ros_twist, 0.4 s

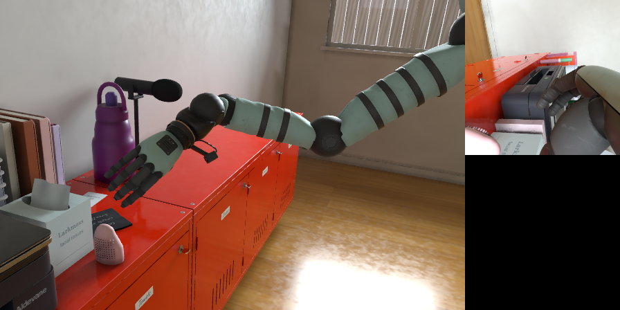R 595 418 160, 63 32 -71, -34 93 13, 66, tips 15 6 125, 24 87 126, 5 87 125, -14 87 122, -37 88 110. Base. Camera 153 1010 501, 34 -88 -33, -92 -38 5

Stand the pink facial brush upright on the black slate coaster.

twist: {linear: {x: 0.000, y: 0.000, z: -0.083}, angular: {x: 0.00, y: 0.00, z: 0.00}}
gripper: {position: 0.066}
thumb: {thumb_x: 0.000, thumb_y: 0.000, thumb_z: 0.000}
index: {index_x: 0.000, index_y: 0.000, index_z: 0.000}
middle: {middle_x: 0.000, middle_y: 0.000, middle_z: 0.000}
ring: {ring_x: 0.000, ring_y: 0.000, ring_z: 0.000}
little: {little_x: 0.000, little_y: 0.000, little_z: 0.000}
cmd_vel: {linear: {x: 0.000, y: 0.000}, angular: {z: 0.000}}
